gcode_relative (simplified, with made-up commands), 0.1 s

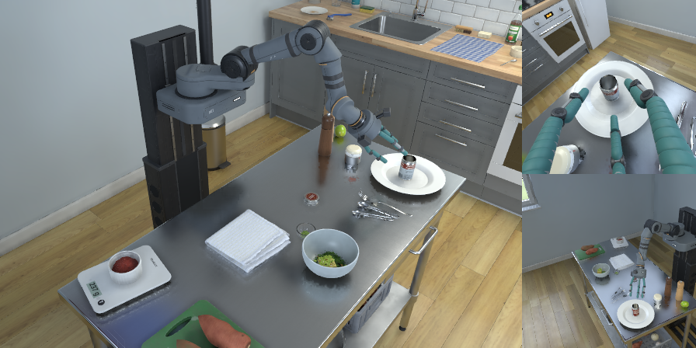R 684 365 127, 49 58 -65, 87 -30 39, 81. Base. Camera 1238 -1025 1009, -53 63 -57, 76 65 1

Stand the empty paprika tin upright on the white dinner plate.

G91 G1 X-7.2 Y-8.7 Z18.5 A0.4 B0.2 C0.1 S121.3
